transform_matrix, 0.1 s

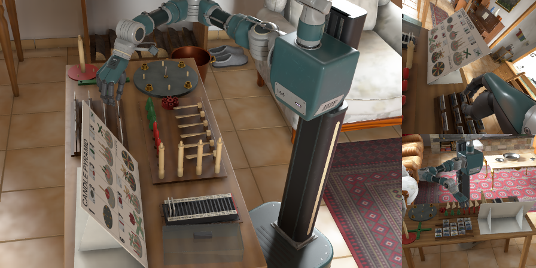R 511 -357 178, 7 3 -100, 91 40 7, 20, tips 15 29 125, 24 65 125, 7 64 125, -10 40 66, -21 39 60. Base. Camera 1134 878 1155, -48 -61 -63, -81 59 5
matrix: -0.402 0.913 0.069 0.511 0.915 0.401 0.028 -0.357 -0.002 0.074 -0.997 0.178; gripper: 0.020; thumb: 0.015 0.029 0.125; index: 0.024 0.065 0.125; middle: 0.007 0.064 0.125; ring: -0.010 0.040 0.066; little: -0.021 0.039 0.060
base: 0.000 0.000 0.000

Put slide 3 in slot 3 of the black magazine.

matrix: -0.064 0.995 0.070 0.498 0.998 0.064 0.004 -0.414 0.000 0.070 -0.998 0.171; little: -0.021 0.040 0.059
